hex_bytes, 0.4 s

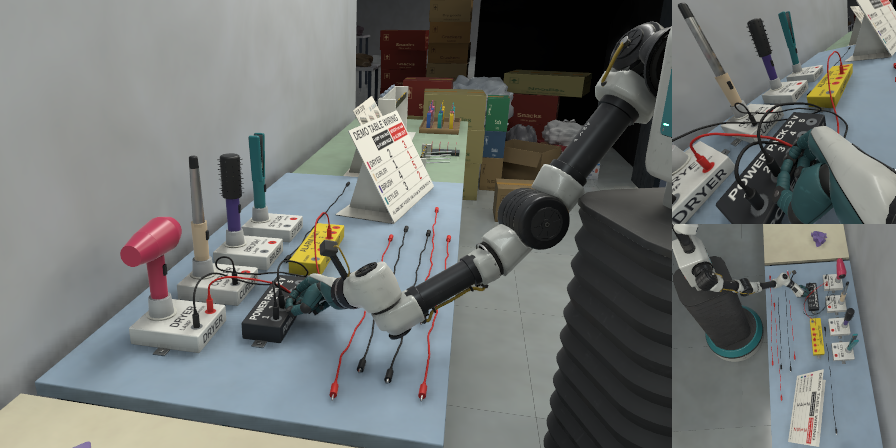R -101 546 1004, -80 60 -2, -4 -2 100, 0, tips 19 40 104, 20 51 105, 7 43 69, -10 41 61, -22 40 55. Base. Camera 1379, 0 34 94, 100 0 0

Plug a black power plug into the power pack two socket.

8337ED7A1800800800FFD7F57A58227EA85E8158017FE81580180181A7FB7FF818800800800
